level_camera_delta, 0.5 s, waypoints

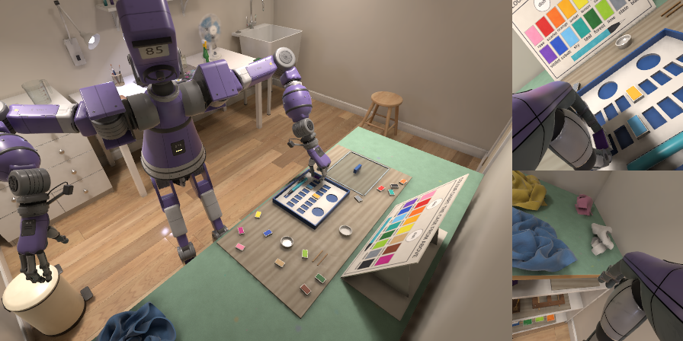R -574 667 421, 0 100 0, 10 0 -100, 96, tips 15 -12 123, 21 106 124, 4 106 125, -13 107 122. L 242 808 890, 1 100 0, -72 1 70, 14, tips 15 -26 124, 15 -67 125, 6 -44 64, -11 -42 57. Base. Camera 854, -2 65 76, 100 3 0

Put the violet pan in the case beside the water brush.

R500500500t500500500i500500500r500500500 L500510499500498500486t501492498i501507499m500500500r500500500 B500500500
